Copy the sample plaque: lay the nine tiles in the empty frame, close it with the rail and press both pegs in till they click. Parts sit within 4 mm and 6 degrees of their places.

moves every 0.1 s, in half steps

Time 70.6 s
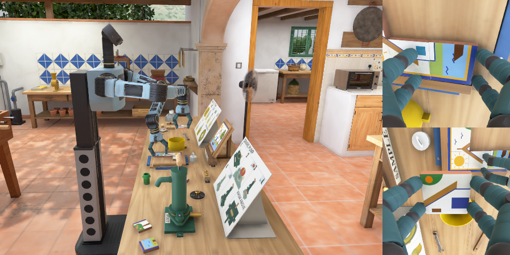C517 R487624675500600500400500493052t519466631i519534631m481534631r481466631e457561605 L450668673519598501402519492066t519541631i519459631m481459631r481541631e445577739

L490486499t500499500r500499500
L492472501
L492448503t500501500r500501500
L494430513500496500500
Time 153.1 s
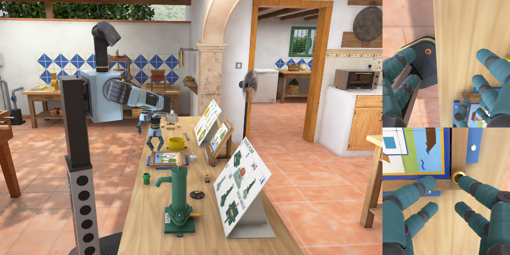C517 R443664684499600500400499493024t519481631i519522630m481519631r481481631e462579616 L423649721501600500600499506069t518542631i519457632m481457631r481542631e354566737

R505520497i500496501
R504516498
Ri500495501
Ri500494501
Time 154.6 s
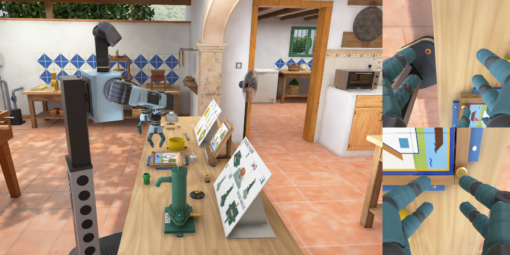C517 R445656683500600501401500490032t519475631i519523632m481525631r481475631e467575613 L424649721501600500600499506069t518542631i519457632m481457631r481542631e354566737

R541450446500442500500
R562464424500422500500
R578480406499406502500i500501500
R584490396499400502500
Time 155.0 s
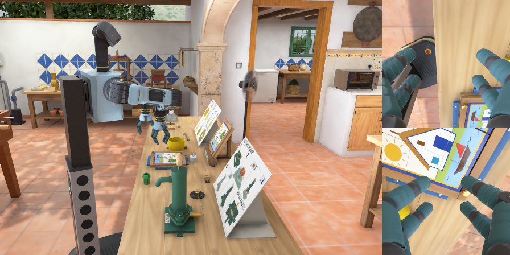C517 R455649671500600501414501449034t519475631i519525631m481526631r481474631e478568602 L424649721501600500600499506069t518542631i519457632m481457631r481542631e354566737

R585498391497396500500
R585500391498396499500
R585500391498396499500
R587500393500396500500
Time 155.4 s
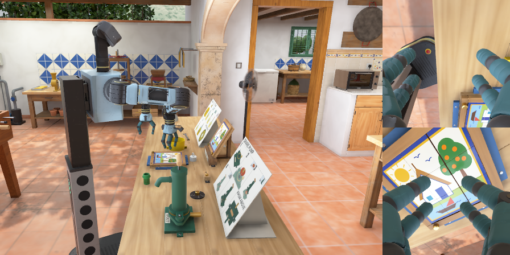C517 R471649653500600501462501408034t519475631i519525631m481526631r481474631e487564584 L424649721501600500600499506069t518542631i519457632m481457631r481542631e354566737

R587500393499398502500
R587500393497398500500e508478404
R587500393498398499500e503474408
R587500393500396500500
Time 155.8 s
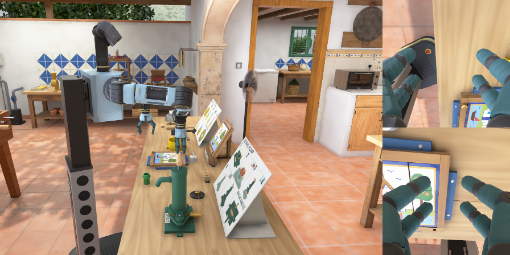C517 R485649637500600500516500401034t519475631i519525631m481526631r481474631e489560565 L424649721501600500600499506069t518542631i519457632m481457631r481542631e354565737

R584500393500396500500
R584498393500396500500
R585500394498396499500
R585502394498398499500
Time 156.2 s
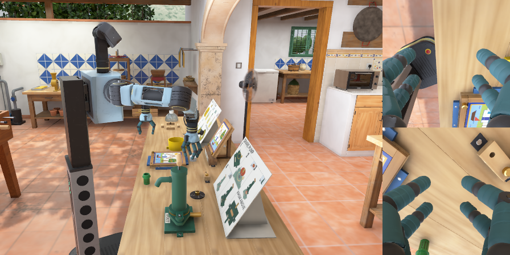C517 R503649616499600501578501437034t519475631i519525631m481526631r481474631e487558549 L424649721501600500600499506069t518542631i519457632m481457631r481542631e353566737

R583500397498400499500e483494449
R578500403500406500500
R567500418501420498500
R552500434501436498500
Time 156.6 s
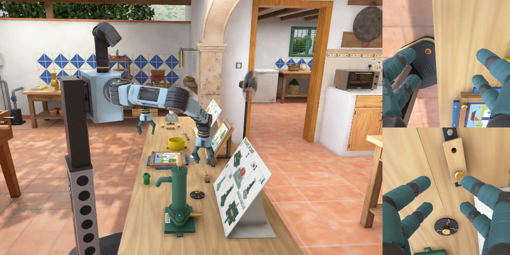C517 R518649599499600501599501490034t519475631i519525631m481526631r481474631e484557540 L424649720501600500600499506069t518542631i519457632m481457631r481542631e354566737

R530498459498462499500
R513498482498482499500
hold
hold
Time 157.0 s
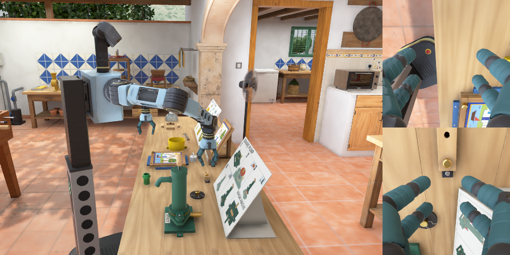C517 R522649594499600500600501507034t519475631i519525631m481526631r481474631e483558538 L424649720501600500600499506069t518542631i519457632m481457631r481542631e354566737

hold
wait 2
R497500500
R496500502
hold
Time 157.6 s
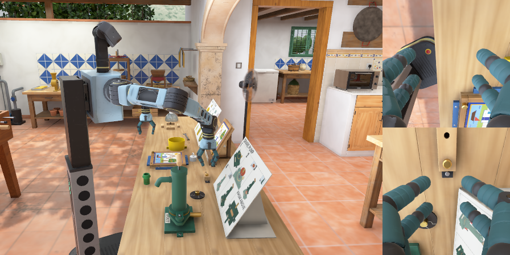C517 R522649594500600500600500507034t519475631i519525631m481526631r481474631e484558538 L424649720501600500600499506069t518542631i519457632m481457631r481542631e354566737

hold
hold
R500524497t500504500i500496500m500496500r500504500
R501550498t500505499i500493499m500493499r500507499
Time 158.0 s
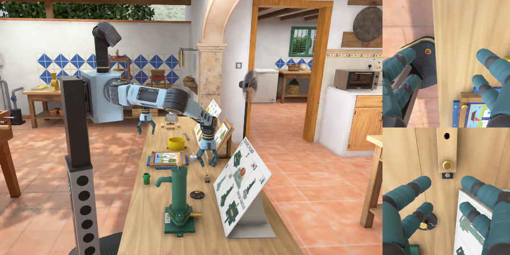C517 R522652594500600500600500507031t519476631i519524631m481524631r481476631e484558539 L424649720501600500600499506069t518542631i519457632m481457631r481542631e354566737

R501572498t500503500i500497500m500496500r500504500
R501576498t500506499i500492498m500491498r500508498
R500568497t500501500i500499500m500499500r500501500
R498552499t500499501i500501501m500501501r500499501
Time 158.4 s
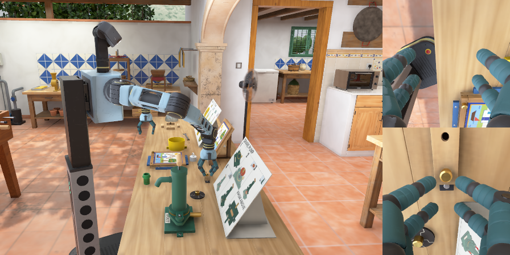C517 R522665594499600500600501507021t519481631i519518630m481518630r481482630e485564544 L424649720501600500600499506069t518542631i519457632m481457631r481542631e354566737

R498528499t500498501
R498512499
hold
Ri500501500m500501500r500499500
R497498500
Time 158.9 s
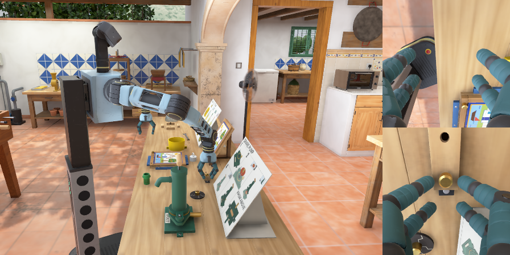C517 R523667594500600500600500507026t519479631i519521631m481521632r481479631e485566545 L424649720501600500600499506069t518542631i519457632m481457631r481542631e354566737

R497498500498500499500t500506500i500494500m500494500r500506500
Ri500494500r500505500
Rt500506500r500505500
R498496499t500506500i500494500m500494500r500506500
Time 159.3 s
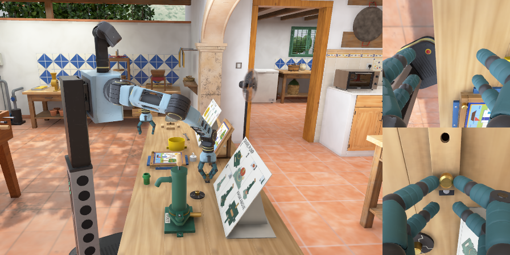C517 R522667594500600499600500507015t519485632i519516631m481515632r481484631e485566545 L424649720501600500600499506069t518542631i519457632m481457631r481542631e354566737

Rt500506500i500494500m500494500
R498498499t500501500i500499500m500494500r500505500
Rt500501499m500494500r500506500
Rm500494500r500506500
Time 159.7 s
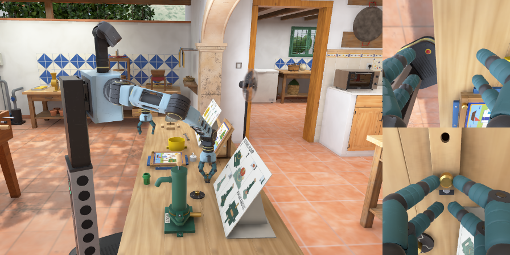C517 R522667594500600499600500507014t519485632i519516632m481509632r481490631e485566545 L424649720501600500600499506069t518542631i519457632m481457631r481542631e354566737

Ri500499499m500495500r500506500
Rt500503499i500496499m500498499r500502499
Rt500508497i500490496m500493496r500506496
Rt500511496i500484494m500487493r500512494
Rt500514494i500481492m500484491r500515492
hold
R498496499
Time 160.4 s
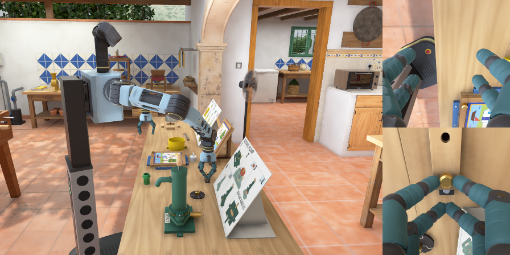C517 R522667594500600499600500507013t519485632i519515632m481505630r481494630e485566545 L424649720501600500600499506069t518542631i519457632m481457631r481542631e354566737

R498490499
R497480500
R496454502e498472487
R486432504t500509496i500484493m500488494r500512494
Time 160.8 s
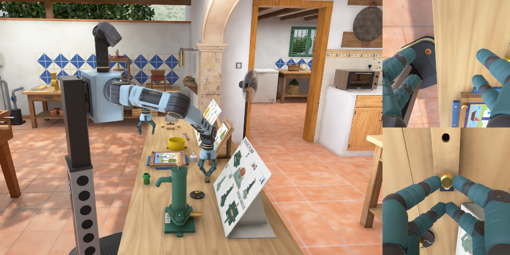C517 R522662594500600500600500507010t519488631i519514631m481505630r481494630e485564544 L424649720501600500600499506069t518542631i519457632m481457631r481542631e354566737

R462418517t500506498i500490496m500493497r500507497
R430418535t500507498i500488495m500491496r500508496
R400440552t500508497i500486494m500490495r500510495
R379468562499498502500t500510496i500484493m500488493r500512494
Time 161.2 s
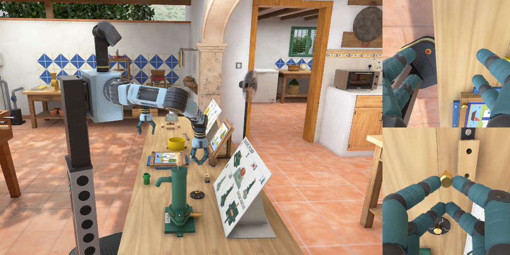C517 R512650599501600500600499507011t519487631i519514631m481505631r481493630e484557539 L424649720500600500600500506069t518542631i519457632m481457631r481542631e354565737

R366488567t500511496i500483493m500486493r500513494
R361498570t500511495i500482492m500486492r500514493e517500541
R361500570e521500555
R361500570
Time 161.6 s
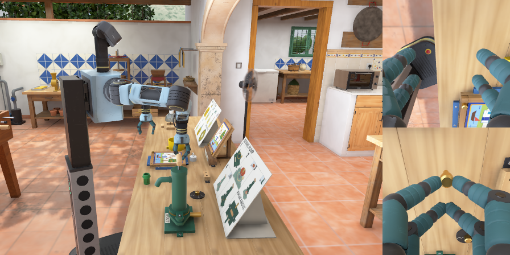C517 R485649613501600499600499507010t519488631i519514631m481505630r481494630e486557545 L424649720501600500600499506069t518542631i519457632m481457631r481542631e354566737

R360500567m500486493
R360500567
R362500569
R365504569
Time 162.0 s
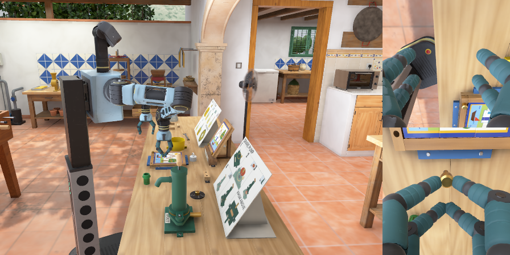C517 R460649625501600499600499507010t519488630i519514631m481505630r481494630e489560561 L424649721501600500600499506069t518542631i519457632m481457631r481542631e354566737

R377518560
R395534549
R430544532
R463546516
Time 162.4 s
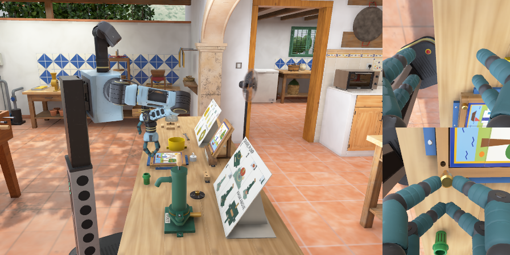C517 R444654633501600498600500507010t519488630i519514631m481505630r481494630e487568579 L424649721501600500600499506069t518542631i519457632m481457631r481542631e354566737

R486532504
hold
R500504497t500509497i500484493m500488494r500512494
Rt500505499i500489496m500493497r500507497
